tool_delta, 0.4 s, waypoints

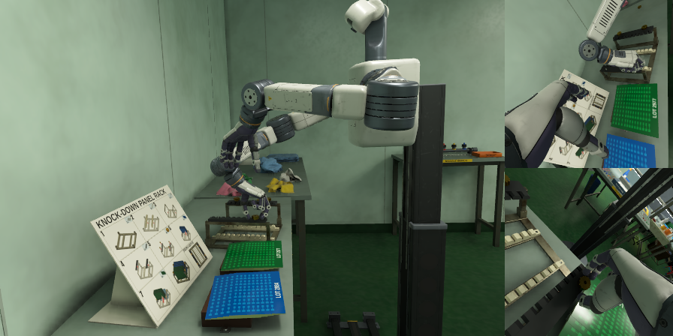R -8 384 1279, 0 100 -1, 99 0 14, 34, tips 15 22 124, 24 71 125, 6 70 125, -10 40 66, -22 39 59. L -27 162 1023, 0 100 0, 57 0 -82, 96, tips 15 12 123, 21 -106 124, 4 -106 125, -13 -107 122, -28 -104 102. Base. Camera 1336, -1 16 99, 100 5 0

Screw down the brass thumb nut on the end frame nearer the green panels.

R502500501500501490499t500501500i500500500m500500500r500500499l500500500 L500499500 B500500500
